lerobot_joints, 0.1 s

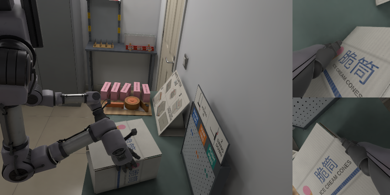R joints -11 2 124 29 -92 92, 386 -155 1072, 15 90 -41, 30 -44 -85, 28, tips 56 104 74, 30 143 97, 5 151 105, -20 145 98, -44 120 88. L joints -7 -2 91 46 -72 71, 385 77 943, 5 -99 -13, -33 -14 93, 25, tips 56 -104 74, 30 -143 97, 5 -146 110, -19 -138 105, -44 -120 88. Torso joints 694. Base. Camera 161 -854 1803, 34 77 -53, 93 -36 8
{"right_j1.pos": -11.4, "right_j2.pos": 1.7, "right_j3.pos": 123.7, "right_j4.pos": 28.5, "right_j5.pos": -91.6, "right_j6.pos": 92.1, "right_grip.pos": 29, "right_thumb_x.pos": 55.7, "right_thumb_y.pos": 104.0, "right_thumb_z.pos": 74.4, "right_index_x.pos": 30.3, "right_index_y.pos": 143.2, "right_index_z.pos": 97.1, "right_middle_x.pos": 5.0, "right_middle_y.pos": 150.7, "right_middle_z.pos": 105.4, "right_ring_x.pos": -20.1, "right_ring_y.pos": 144.9, "right_ring_z.pos": 97.6, "right_little_x.pos": -43.7, "right_little_y.pos": 119.7, "right_little_z.pos": 88.5, "left_j1.pos": -7.2, "left_j2.pos": -1.5, "left_j3.pos": 90.9, "left_j4.pos": 46.4, "left_j5.pos": -71.8, "left_j6.pos": 71.1, "left_grip.pos": 26, "left_thumb_x.pos": 55.7, "left_thumb_y.pos": -104.1, "left_thumb_z.pos": 74.1, "left_index_x.pos": 30.3, "left_index_y.pos": -143.3, "left_index_z.pos": 97.1, "left_middle_x.pos": 5.0, "left_middle_y.pos": -145.5, "left_middle_z.pos": 110.2, "left_ring_x.pos": -19.3, "left_ring_y.pos": -138.0, "left_ring_z.pos": 105.4, "left_little_x.pos": -43.7, "left_little_y.pos": -119.7, "left_little_z.pos": 88.5, "t1.pos": 693.9, "forward.pos": 0.0, "left.pos": 0.0, "turn_left.pos": 0.0}

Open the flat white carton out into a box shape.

{"right_j1.pos": -11.4, "right_j2.pos": 1.6, "right_j3.pos": 123.7, "right_j4.pos": 28.8, "right_j5.pos": -91.6, "right_j6.pos": 92.1, "right_grip.pos": 29, "right_thumb_x.pos": 55.7, "right_thumb_y.pos": 104.2, "right_thumb_z.pos": 74.5, "right_index_x.pos": 30.1, "right_index_y.pos": 143.7, "right_index_z.pos": 96.2, "right_middle_x.pos": 5.0, "right_middle_y.pos": 151.7, "right_middle_z.pos": 103.4, "right_ring_x.pos": -19.8, "right_ring_y.pos": 144.9, "right_ring_z.pos": 97.7, "right_little_x.pos": -44.4, "right_little_y.pos": 122.3, "right_little_z.pos": 85.1, "left_j1.pos": -7.2, "left_j2.pos": -1.0, "left_j3.pos": 90.2, "left_j4.pos": 47.2, "left_j5.pos": -71.2, "left_j6.pos": 70.2, "left_grip.pos": 30, "left_thumb_x.pos": 55.8, "left_thumb_y.pos": -104.6, "left_thumb_z.pos": 74.4, "left_index_x.pos": 29.9, "left_index_y.pos": -143.4, "left_index_z.pos": 97.2, "left_middle_x.pos": 5.0, "left_middle_y.pos": -153.5, "left_middle_z.pos": 101.2, "left_ring_x.pos": -21.3, "left_ring_y.pos": -155.0, "left_ring_z.pos": 82.4, "left_little_x.pos": -44.4, "left_little_y.pos": -122.3, "left_little_z.pos": 85.1, "t1.pos": 693.2, "forward.pos": 0.1, "left.pos": 0.0, "turn_left.pos": 0.0}
